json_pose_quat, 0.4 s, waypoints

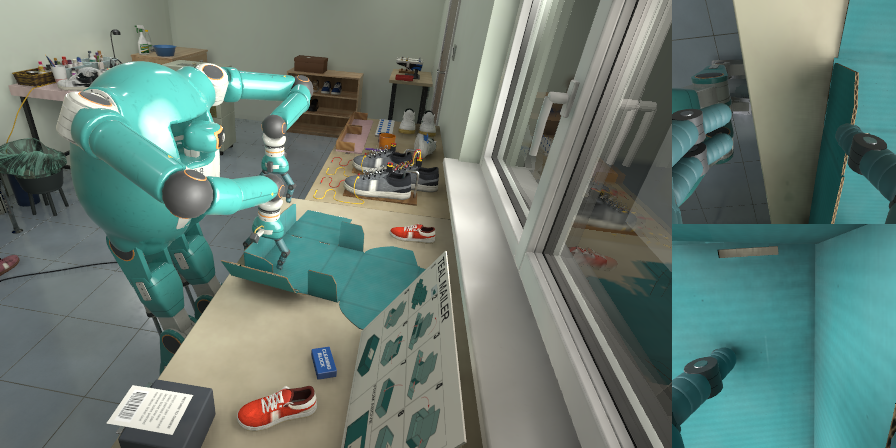R 350 -45 782, -7 0 -100, -100 2 7, 70, tips 0 -43 146, 12 44 146, -12 44 147. L 271 192 868, 1 1 -100, 100 -1 1, 73, tips 0 46 146, 12 -44 147, -12 -45 147. Base. Camera 800 -933 1476, -23 84 -49, 95 30 6
{"right": {"position": [0.350, -0.045, 0.782], "rotation": [0.027, 0.698, -0.715, -0.024], "gripper": 0.070, "thumb": [0.000, -0.043, 0.146], "index": [0.012, 0.044, 0.146], "middle": [-0.012, 0.044, 0.147]}, "left": {"position": [0.271, 0.192, 0.868], "rotation": [0.000, -0.711, -0.703, -0.007], "gripper": 0.073, "thumb": [0.000, 0.046, 0.146], "index": [0.012, -0.044, 0.147], "middle": [-0.012, -0.045, 0.147]}, "base": [0.000, 0.000, 0.000]}

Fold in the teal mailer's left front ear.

{"right": {"position": [0.350, -0.046, 0.771], "rotation": [0.040, 0.698, -0.714, -0.034], "gripper": 0.079, "thumb": [0.000, -0.053, 0.147], "index": [0.012, 0.043, 0.147], "middle": [-0.012, 0.043, 0.147]}, "left": {"position": [0.268, 0.209, 0.809], "rotation": [0.001, -0.711, -0.703, -0.002], "thumb": [0.000, 0.045, 0.146], "middle": [-0.012, -0.044, 0.147]}}
